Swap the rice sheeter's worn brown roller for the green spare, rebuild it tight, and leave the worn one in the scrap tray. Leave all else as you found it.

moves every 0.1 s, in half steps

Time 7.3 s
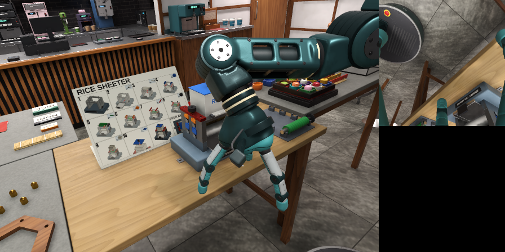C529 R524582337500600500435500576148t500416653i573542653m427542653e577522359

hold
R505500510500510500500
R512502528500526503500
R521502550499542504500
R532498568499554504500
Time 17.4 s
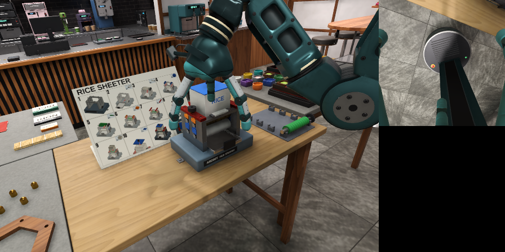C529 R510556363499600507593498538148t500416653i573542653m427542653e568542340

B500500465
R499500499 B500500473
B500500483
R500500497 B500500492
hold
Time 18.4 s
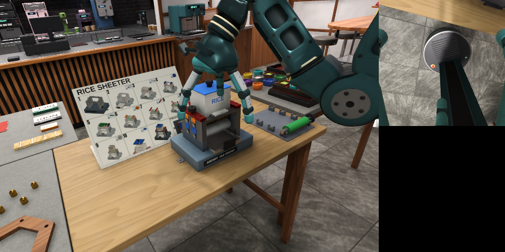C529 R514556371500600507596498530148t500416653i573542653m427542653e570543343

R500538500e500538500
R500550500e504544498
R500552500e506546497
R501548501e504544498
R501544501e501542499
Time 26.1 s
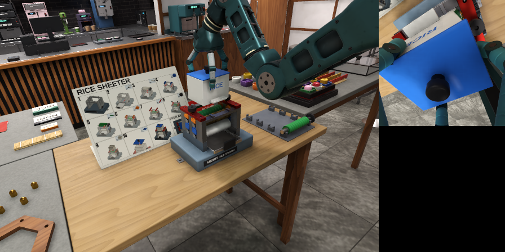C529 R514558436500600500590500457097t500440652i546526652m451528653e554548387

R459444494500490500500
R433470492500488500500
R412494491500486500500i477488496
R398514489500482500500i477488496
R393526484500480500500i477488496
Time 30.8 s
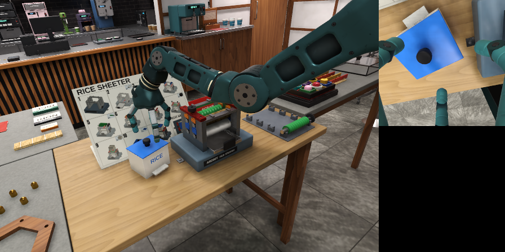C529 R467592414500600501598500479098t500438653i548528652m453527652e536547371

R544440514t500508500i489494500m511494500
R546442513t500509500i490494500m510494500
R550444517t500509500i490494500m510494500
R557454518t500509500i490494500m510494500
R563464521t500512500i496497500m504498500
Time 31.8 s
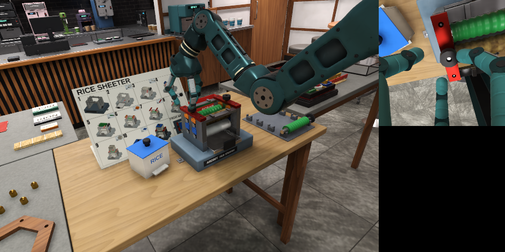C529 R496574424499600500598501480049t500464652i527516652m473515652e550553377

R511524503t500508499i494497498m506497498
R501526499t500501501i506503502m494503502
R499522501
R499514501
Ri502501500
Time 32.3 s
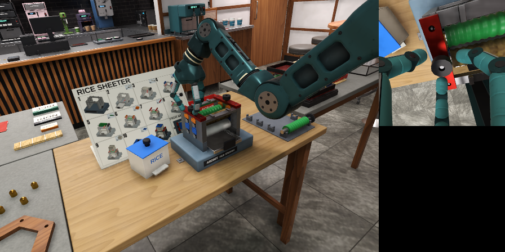C529 R499580425500600500598500480047t500468652i527516653m473516653e551555376

hold
hold
R515500495
R529500489
R533500474
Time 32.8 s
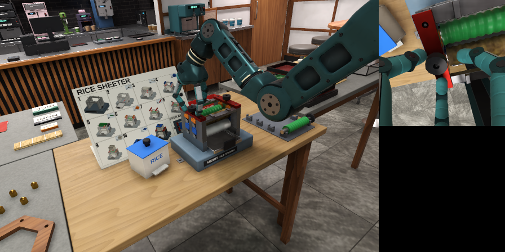C529 R502580424500600500598500480049t500466653i528516652m472516653e553557375

R522498460
R486500459t500506499
R453500472t500508498
R451498503t500503499
R467500529
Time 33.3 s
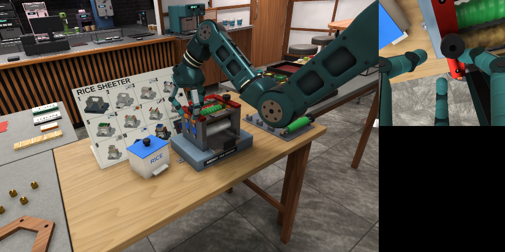C529 R497580417501600500598499479048t500469652i529517652m472516653e551558372

R464498535t500499500
R451500531
R466502542i492495499
R497502555i490494498
R529498539i496498499
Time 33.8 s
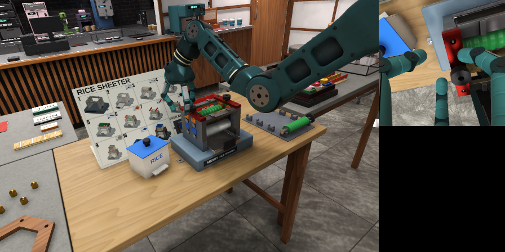C529 R491581428501600500598499479048t500468652i528516653m472516653e547551379

R544496512
R550498514i501501500
R549500527m505497498
R551500507500500500500
R550500473m509495497
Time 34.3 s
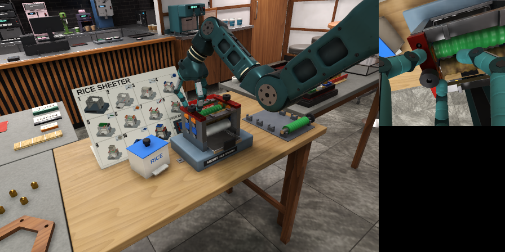C529 R501580432500600500598500479050t500468652i527516652m468518653e553553380

R521500454m503498499
R489500454m500500501
R483500448t500501500
R494502439t500506499m499501501
R479502447t500510498
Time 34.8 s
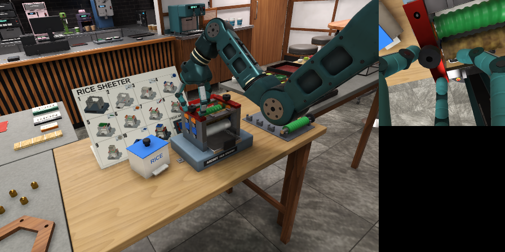C529 R504580422499600500598501478053t500459654i527516652m473516653e555559373

R451498467t500511498
R453498506t500503500
R468502533t500499501
R464500538i501500501
R449502534
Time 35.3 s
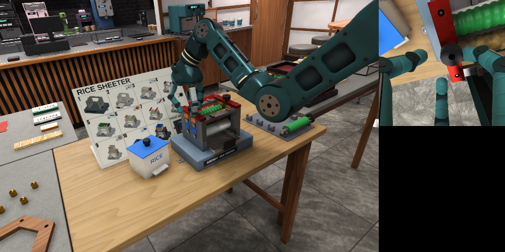C529 R497580420501600500598499478051t500469653i533519653m472516653e549555374

R464504543t500499500i493496499
R494502555i491495498
R528496537
R547496511i499500500
R550498514
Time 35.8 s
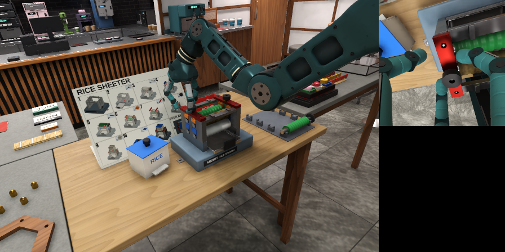C529 R495580429500600499598500479050t500468653i527516652m468518654e549551379

R549500527
R550500506m507496498
R550502473m508495498
R520502456m503498499
R489498454m501500500
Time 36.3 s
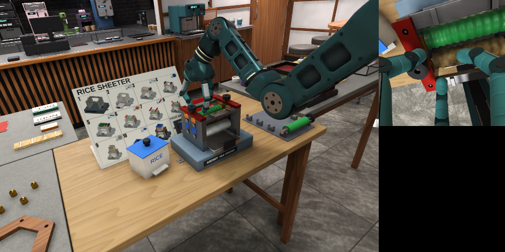C529 R506580428499600501598501479048t500466653i528516653m473516652e556557377

R484500447m499501500
R496502441t500507498
R479500450t500510498
R451498470t500510497
R453498506t500503499
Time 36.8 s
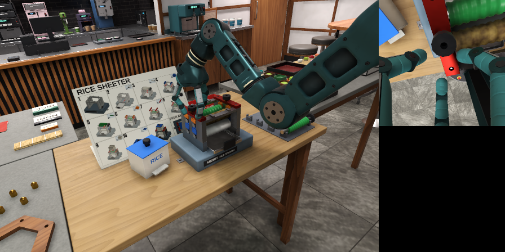C529 R499580416500600500598500479047t500469652i528516653m472516652e552559371

R468502533t500499500
R464500538
R450500532t500498501
R466504542i492496498
R494502555i490494497
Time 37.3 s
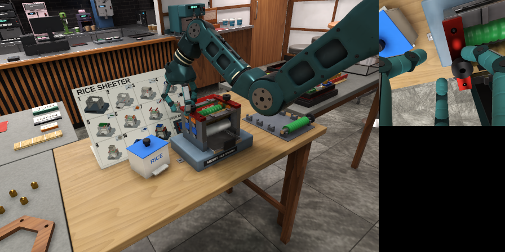C529 R491580425500600499598500479050t500468652i531518653m472516652e547552377

R528498537i496498499
R547496511i499500500
R550498514i501501501
R547500528m504498499
R550500506m507496499
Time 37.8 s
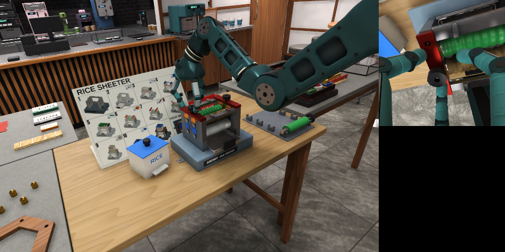C529 R500580431500600500598500479053t500468653i528516653m466520653e551552380

R549502472m509495499
R521502454m503498500
R489498454
R486500448m499501500
R496500441t500507498
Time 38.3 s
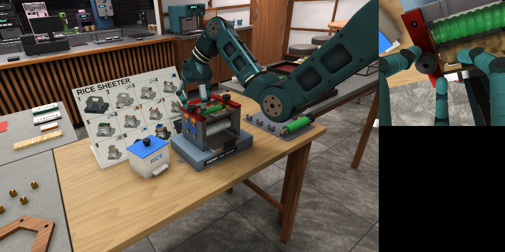C529 R504580424499600501598501478053t500459654i528516653m473516653e555558374

R479500450t500511498
R451498470t500510498
R451500506t500503500
R468502533t500499500
R464500538
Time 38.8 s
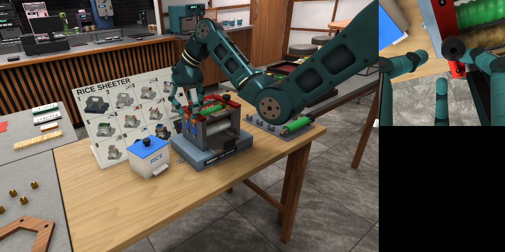C529 R497580417501600499598499479047t500470652i528516653m472516653e550556373

R450502532t500498500i497498499
R466504542i492496498
R494502555i490494497
R528496537i496497499
R547496511i499500500
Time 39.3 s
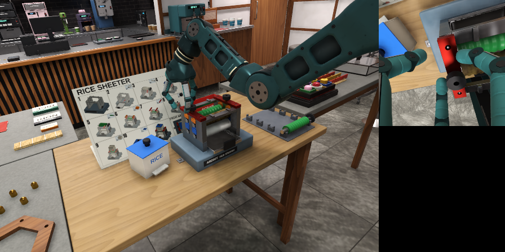C529 R491580429501600500598499479047t500468652i527516652m472516653e548550380

R550498514i501501501
R547500528
R550500506m507496498
R549502472m508495498
R517502456m503498499
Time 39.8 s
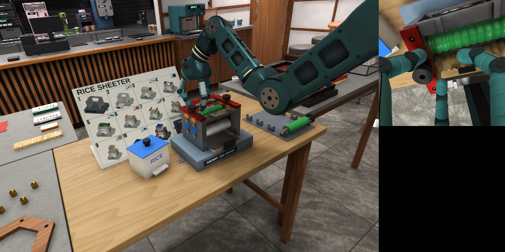C529 R505580429499600500598500479048t500468652i528516653m472516652e555555378

R479498461
R458500471m499501501
R460500484t500505499
R476498499
Rt500501500
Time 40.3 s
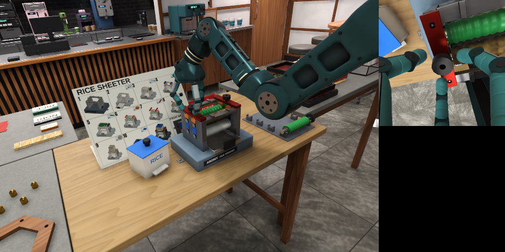C529 R499579424500600500598500479048t500468652i528516653m472516653e551555376

hold
Rt500499500
R503500500
R515500495
R529500489
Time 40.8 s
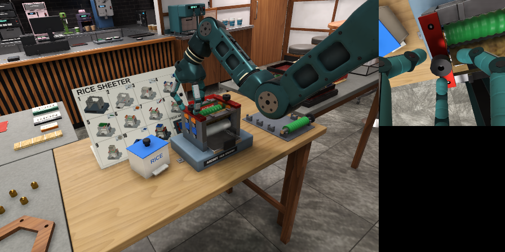C529 R500579424500600500598500479048t500467652i528516653m472516653e552556376

R532500475
R522500463
R485502461t500506499
R453500472t500508499
R451498503t500504500
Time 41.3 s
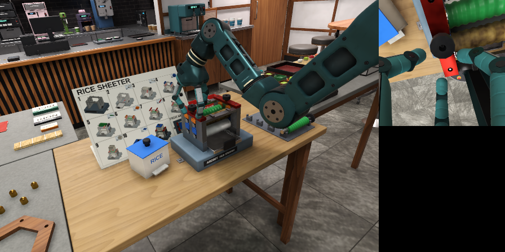C529 R499579417500600500598500479048t500468652i528516653m472516653e552558372

R467500529t500501500
R464498535t500499500
R450500530
R467502541t500499500i492495498
R496502554i490494497
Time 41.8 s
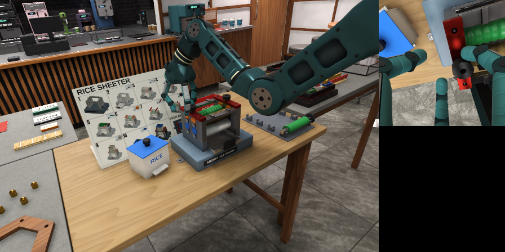C529 R491580425500600499598500479050t500468653i531518653m472516653e547552377

R528498537i496498499
R544496512i499500500
R550498514i502501501
R547500528m504498498
R550500506m507496498
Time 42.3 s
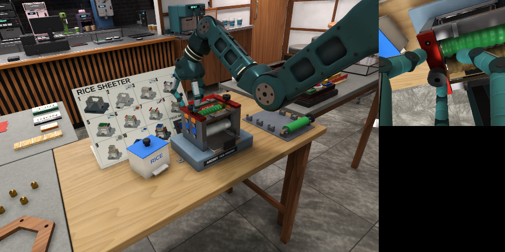C529 R500579431500600500598500479052t500468653i528516653m466520654e551552380

R549502472m509495497
R521502454m503498499
R490498455
R486500448m499501501
R496502441t500507499
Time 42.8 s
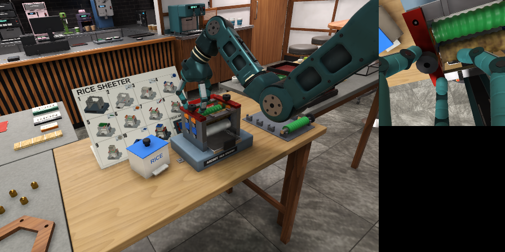C529 R503579423499600500598501479053t500460654i528516653m473516652e554558374

R479500452t500510498
R453500474t500508498
R455500513t500501500
R477502539t500499500
R498498545
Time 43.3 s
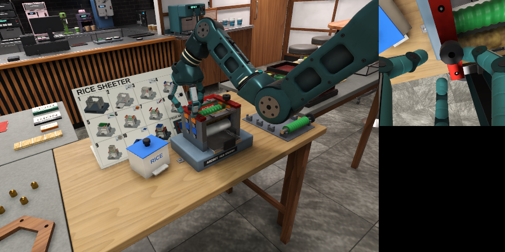C529 R497579420500600500598500479050t500469652i532518653m472516653e550556374

R511500532t500499500i495497499
R513500515t500499500i497498499
Ri499499499
R503500500
hold
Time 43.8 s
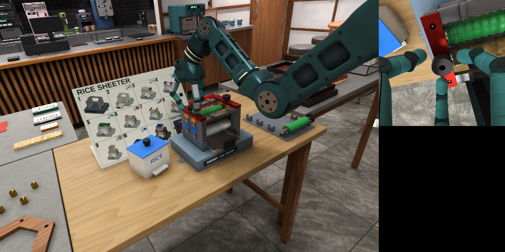C529 R499579424500600500598500479048t500468652i527516652m472516653e551555376

hold
hold
Rt500505500i496498500m505497500
Rt500511500i491495500m510494500
Rt500512500i491495500m511494500
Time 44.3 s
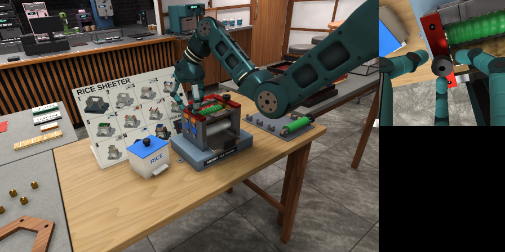C529 R499579424500600500598500479039t500473652i524514652m476514653e551555376

Rt500502500i499499500m502499499
Rt500504498i494497498m506496497
Rt500507497i491495496m509495496
Ri491495497
Rt500505499i494497498m505497498
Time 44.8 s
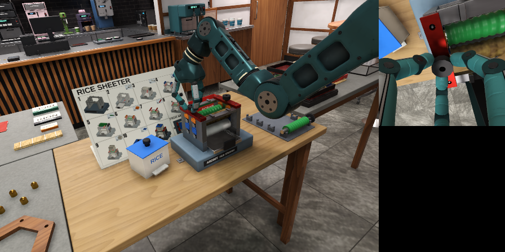C529 R498579424500600500598500479025t500479651i519511651m483510651e551555376

R500492500t500505498i493496497m507496497
R500482500t500507497i491495496m508495496
R511476505500502500500
R533476517500504500500
R556478531500508500500m509495496
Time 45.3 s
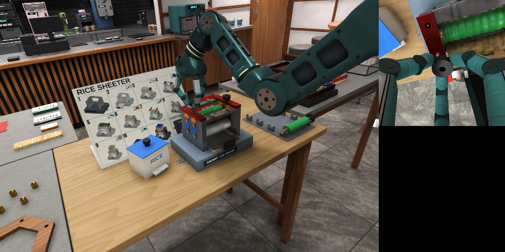C529 R502575426500600500598500478024t500479652i519511652m483510651e552554378

R573478545500510500500i490494496
R584478554500512500500
R586480557500512500500t500508497m510494495
R584488560500510500500i490494495
R581498563500510500500
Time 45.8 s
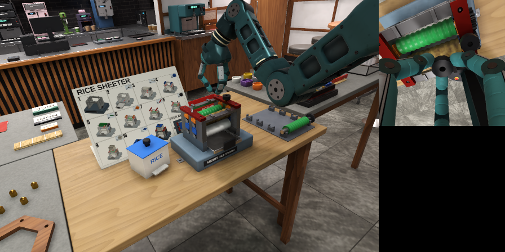C529 R523570440499600500595501468024t500480652i518511652m483510651e562552386

R577512564500510500500i489494495
R572530563501510499500m511494495
R567548560501510499500
R558566552500508500500t500509496i488493494m512493494
R551578542500506500500
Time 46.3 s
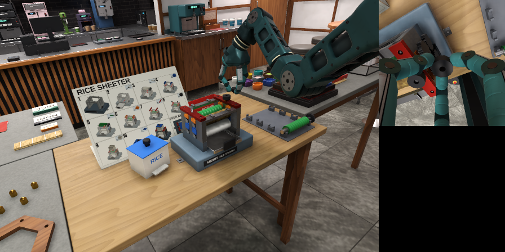C529 R541580456499600500592500460024t500479652i518511652m484509651e572550392

R543586536501506499500
R535592527501506499500
R527598520
R522600515503504500500
R514600511503504500500
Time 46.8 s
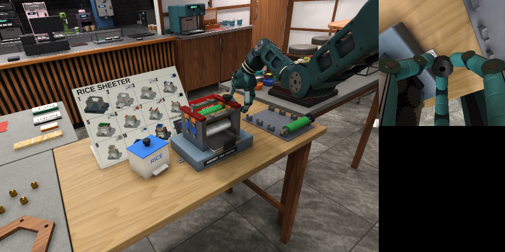C529 R550602463500600499590500457024t500480652i518511652m484509651e577552391

R510592507
R506576503500502500500
R501556501
R499538501
R500522500
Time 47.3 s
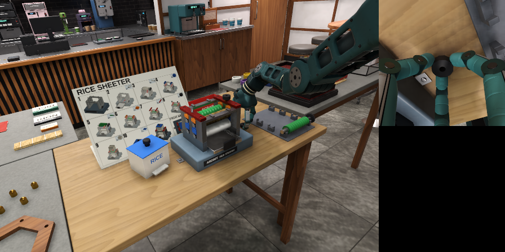C529 R552624465500600499589500455024t500480652i518511652m484509651e577549394

R500508500
hold
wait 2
Rt500505498i494496497m506496497
Rt500501500i499500500m501500500
Rt500499500i501500500m499500500
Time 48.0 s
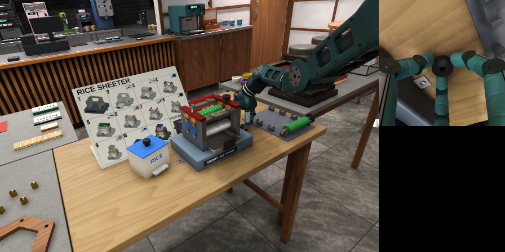C529 R552625465500600500589500455026t500479652i519511652m483510652e577549394

Rt500498500i501501500m499501500
Rt500498500i502501500m498501500
Rt500497500i502501500m498501500
Rt500492500i507504500m492505500
Rt500492500m492505500
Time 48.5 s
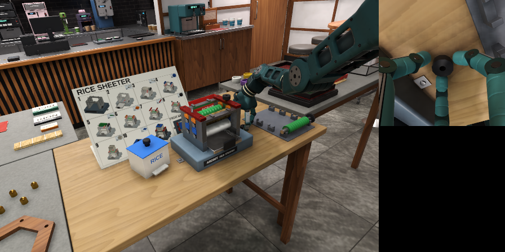C529 R552625465500600500589500455038t500472652i524514652m478513652e577549394

hold
Rt500497500
Ri501501500
Rm499501500
R500490500
R500472500
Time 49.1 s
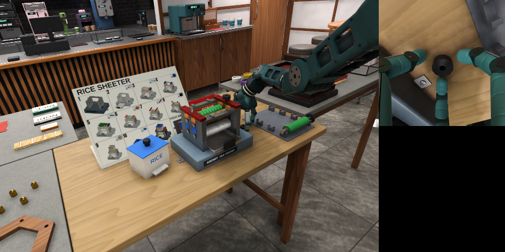C529 R552624465500600500589500455047t500468652i528516652m472516652e577549394

R496450496501496501500
R490432490500490500500
R483416483500486500500
R472406477500486500500
R470402474500488500500
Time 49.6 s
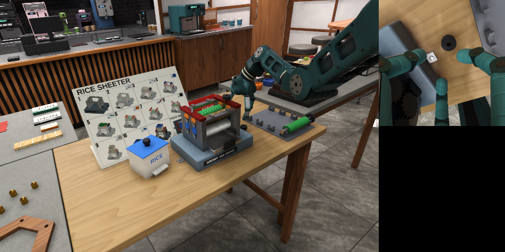C529 R549608462499600501592501461048t500468652i528516652m472516652e576553390

R471398478499490499500
R474398481497490500500
R471400478497490500500
R464416468500488500500
R455438457500488500500
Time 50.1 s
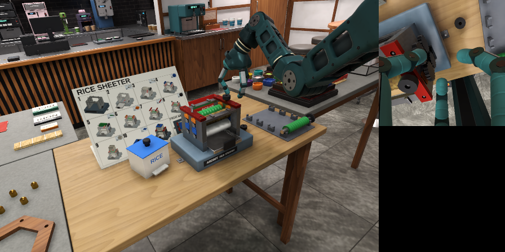C529 R540579455500600501596501472048t500468652i528516652m472516652e572550392

R451464450499488499500
R453490453497490500500
R467508466499494501500
R484520485
R497526497
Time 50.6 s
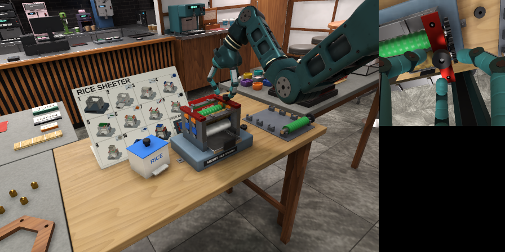C529 R530577445500600501598501479048t500468652i528516652m472516652e567553388

R500526500
R500520500
hold
hold
hold
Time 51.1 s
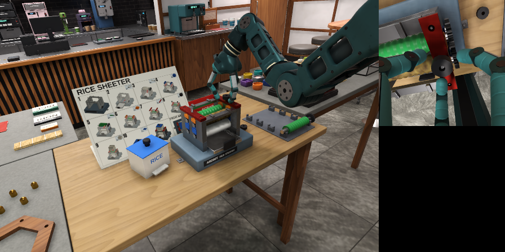C529 R530581445499600500598501479048t500468652i528516652m472516652e567554386

R516498498
R529498492
R533498476
R522500463t500501500
R486502459t500506499
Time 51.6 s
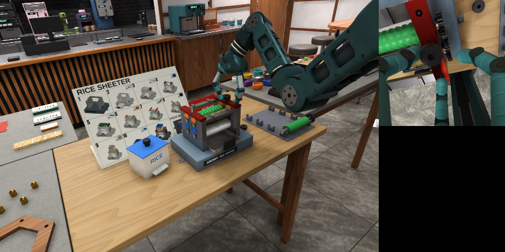C529 R535580441499600501598501479052t500461653i528516652m472516652e570557383

R453500472t500508499
R453498503
R468500531t500501500
R464500535t500499500
R451502528
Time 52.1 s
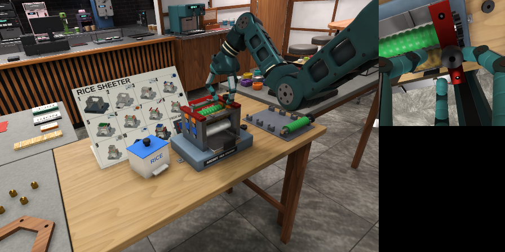C529 R527580442500600500597500478052t500469652i534520653m472516652e565555385

R467502541i493496499
R497500555i491495498
R529496539i496498499
R546496513i499500500
R550500514i501501500m501500500
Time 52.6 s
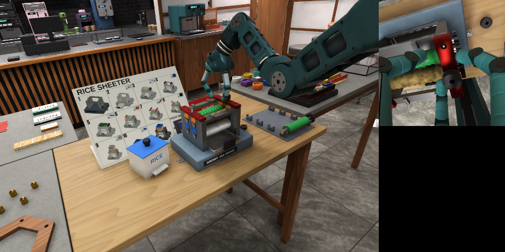C529 R526580450499600500598501479050t500468652i527515652m468519653e565550390

R552500527
R552500506i501501500m509495499
R550502473m510494498
R520502456m504498499
R489498454m499500500
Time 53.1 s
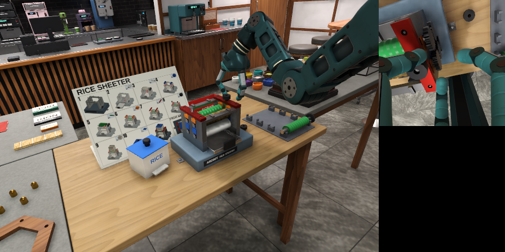C529 R538580448499600501598501478047t500467653i528516652m474515652e571554387

R483498448
R493500441
R477500448t500510498
R452498469t500510498
R453500506t500504499
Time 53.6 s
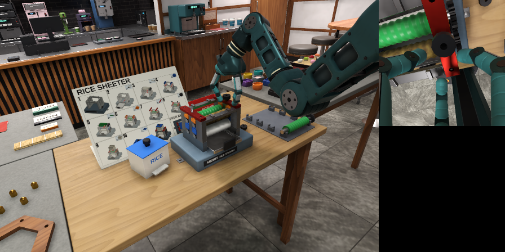C529 R531580437499600501598501479047t500469652i528516652m472516652e568558381

R470502535t500499500
R464500538
R451502528
R469502539i493496499
R499500554i492495499
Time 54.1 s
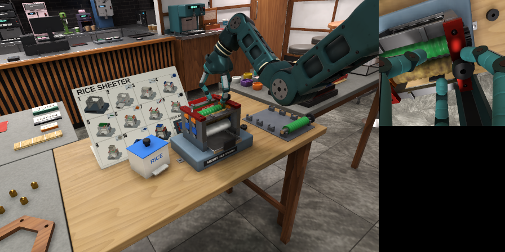C529 R523580446500600500598500478050t500468652i530517653m472516652e563552387

R529498539i497498500
R546498513
R551500516i501501500
R550500526m505497499
R551500504m509495498
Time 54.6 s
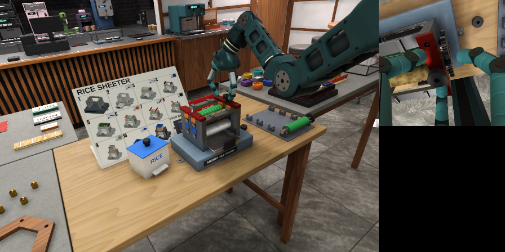C529 R531580451499600500598501478053t500468652i527516652m465520654e568549391

R549502472m510494498
R520502456m503498499
R489498454
R483500448m498501501
R493500441t500506499
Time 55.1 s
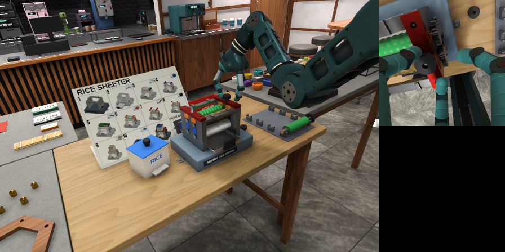C529 R536580445499600501597502478053t500460654i528516652m473515652e570556385

R479500450t500510498
R454498470t500510498
R455500507t500503499
R468502533t500499500
R464500535t500498501
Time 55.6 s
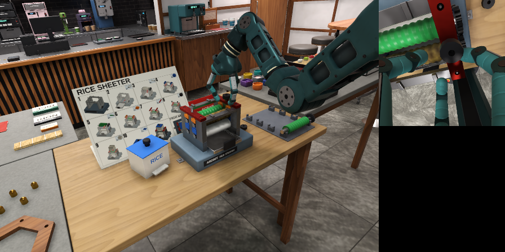C529 R529579440500600500597500478050t500469652i532518653m472516653e566556384

R453502527
R469502539i493496499
R499500554i491495499
R528496540i496498500
R544498514i499500500
